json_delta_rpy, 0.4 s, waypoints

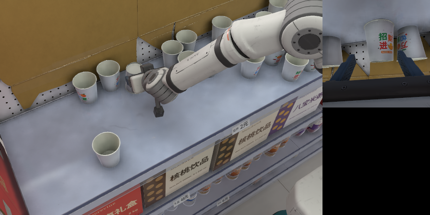R 678 347 85, 80 -14 -58, 17 99 0, 82. Camera 16 679 833, 54 -33 -78, -52 -85 0

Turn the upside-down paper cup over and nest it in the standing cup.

{"arm": {"position": {"x": 43.7, "y": 3.7, "z": -51.3}, "rotation": {"roll": 0.2, "pitch": 0.1, "yaw": 18.9}}}
